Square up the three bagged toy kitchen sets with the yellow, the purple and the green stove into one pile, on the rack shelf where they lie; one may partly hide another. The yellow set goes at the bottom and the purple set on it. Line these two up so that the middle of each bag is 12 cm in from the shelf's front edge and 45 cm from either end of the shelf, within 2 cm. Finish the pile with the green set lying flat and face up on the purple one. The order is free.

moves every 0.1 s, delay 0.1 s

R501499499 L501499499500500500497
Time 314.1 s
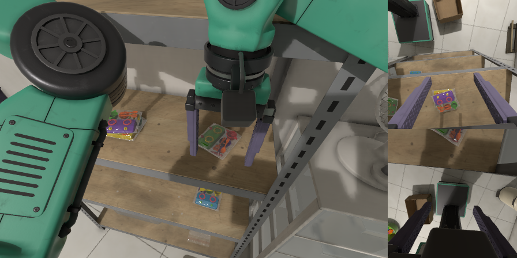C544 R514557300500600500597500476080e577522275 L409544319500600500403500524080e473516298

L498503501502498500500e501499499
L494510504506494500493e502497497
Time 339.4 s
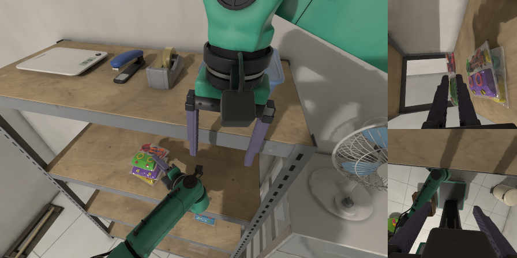C544 R514557300500600500597500476080e576522275 L464635359430518569518598492013e457609263

L496515505497491494500
L500518500497497492515
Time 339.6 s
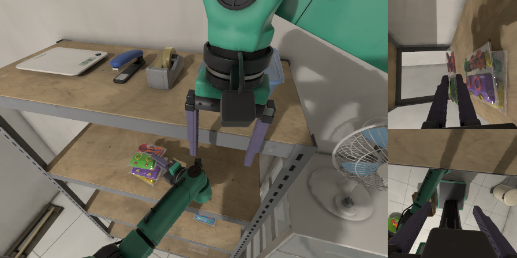C544 R514557300500600500597500476080e576522275 L463638361426523563523597492013e461608266

L500511498498500494511
hold
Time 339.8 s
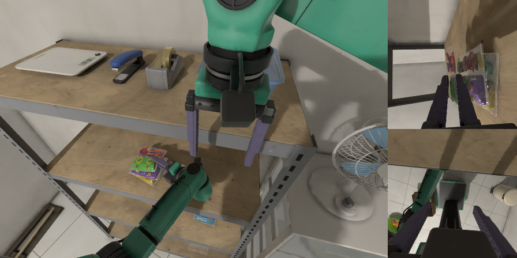C544 R514557300500600500597500476080e576522275 L463641360427527562527596491025e462608266

L499499499
hold
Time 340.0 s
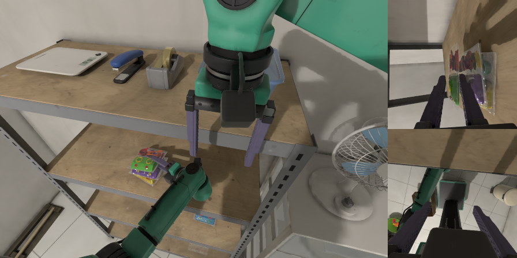C544 R514557300500600500597500476080e576522275 L463641361427528562528596490024e462608266

L500499500
hold
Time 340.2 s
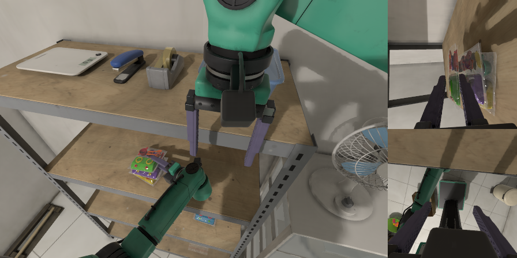C544 R514557300500600500597500476080e576522275 L463641361427528562528596490024e462608266

hold
hold
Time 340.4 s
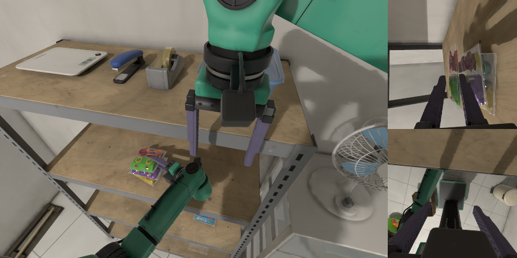C544 R514557300500600500597500476080e576522275 L463641361427528562528596490024e462608266

hold
hold
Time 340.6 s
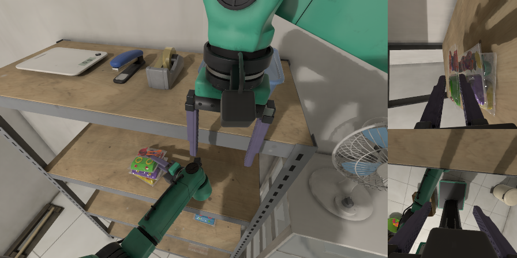C544 R514557300500600500597500476080e576522275 L463641361427528563528596490024e462608266

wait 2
L500499499500500500507
L499498499499500496500
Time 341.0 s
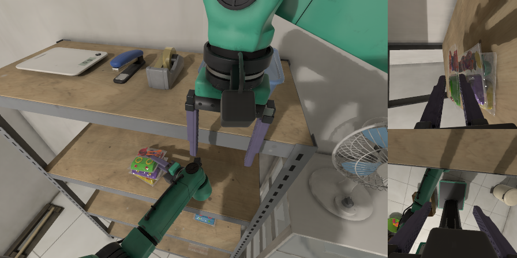C544 R514557300500600500597500476080e576522275 L463641361427528563528596490024e462608266

L497497499497500491517e492501499
L495496499495500487500
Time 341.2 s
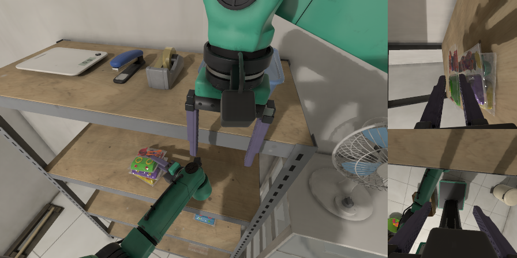C544 R514557300500600500597500476080e576522275 L463641361428530562530595490031e461608265

L495497499494500485500
L499498499494500484500
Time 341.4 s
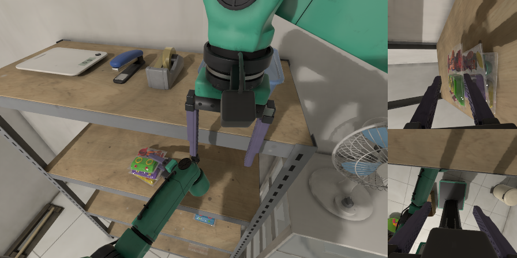C544 R514557300500600500597500476080e576522275 L462640361432542560542590485041e458609264

L503499499495500484503
L507500497496500486500
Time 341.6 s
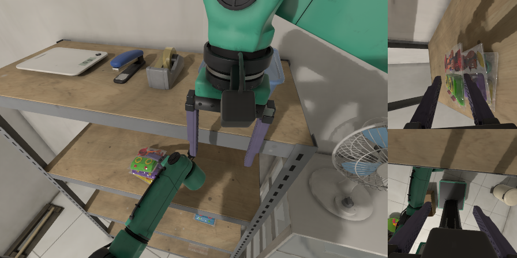C544 R514557300500600500597500476080e576522275 L462640361436550559550585482041e458609264

L510500495497500490500
L517498490498502495500
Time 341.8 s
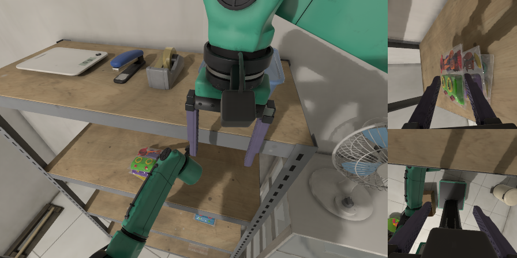C544 R514557300500600500597500476080e576522275 L464640360444560557560577479044e459609262

L524495485501504501507
L523491480503508506500e496503487
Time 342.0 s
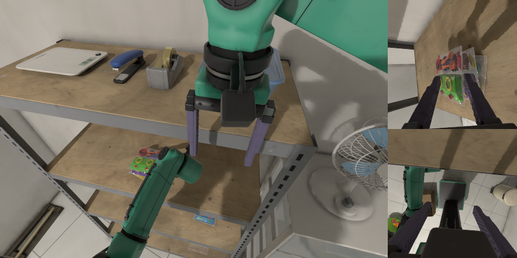C544 R514557300500600500597500476080e576522275 L467640359446562557562575477044e459609262

L519488477505512509505
L516486476505514510500
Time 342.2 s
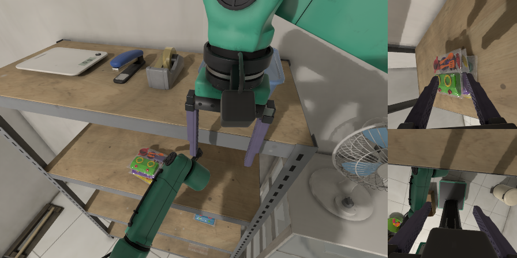C544 R514557300500600500597500476080e576522275 L473638353447557563555579475056e457611256

L515486476505513509504
L513489479505511508500
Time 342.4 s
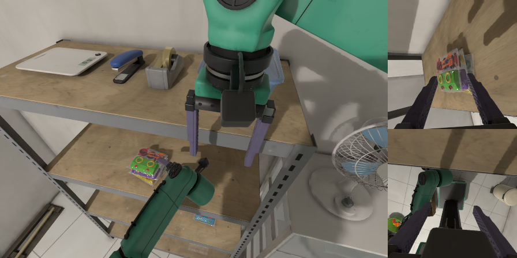C544 R514557300500600500597500476080e576522275 L476635348451551571547584472060e453611252

L511491484504509507500
L506495491
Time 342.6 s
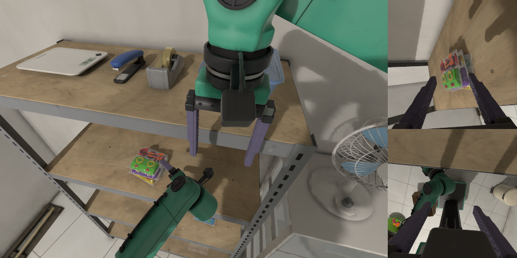C544 R514557300500600500597500476080e576522275 L479633345454547575541587472060e452611250

L502498497
hold
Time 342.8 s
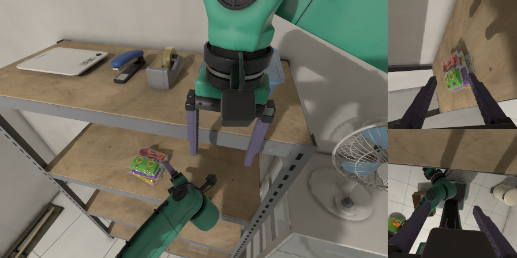C544 R514557300500600500597500476080e576522275 L480632343455544578537588472060e450611249

hold
hold
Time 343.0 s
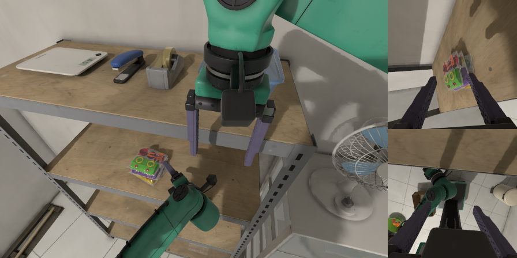C544 R514557300500600500597500476080e576522275 L480632343455544578537588472060e450611248

hold
hold
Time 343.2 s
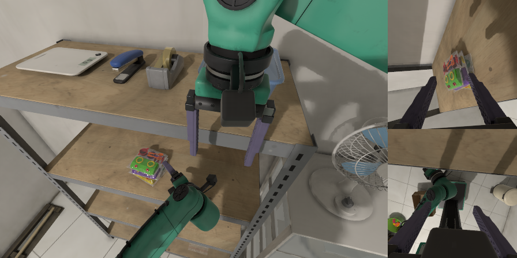C544 R514557300500600500597500476080e576522275 L480632343455544578537588472060e450611248

hold
hold
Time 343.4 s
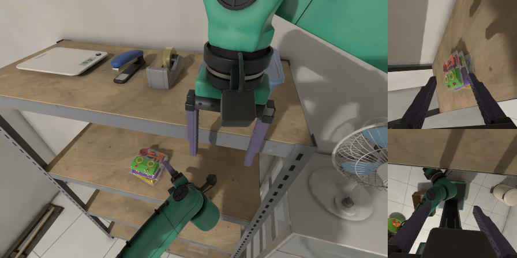C544 R514557300500600500597500476080e576522275 L480632343455544578537588472060e450611249

hold
hold
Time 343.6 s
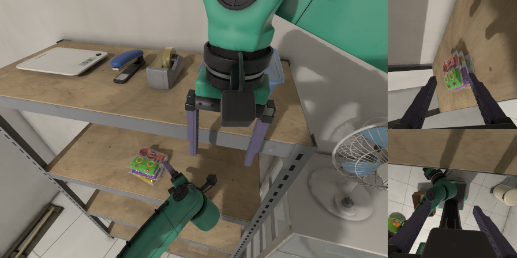C544 R514557300500600500597500476080e576522275 L480632343455544578537588472060e450611249

hold
hold
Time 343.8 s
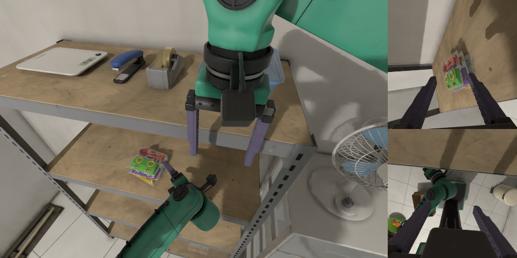C544 R514557300500600500597500476080e576522275 L480632343455544578537588472060e450611248

hold
hold
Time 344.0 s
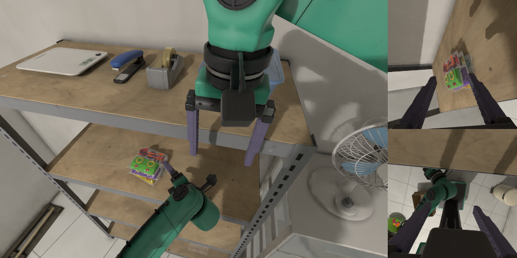C544 R514557300500600500597500476080e576522275 L480632343455544578537588472060e450611249

done
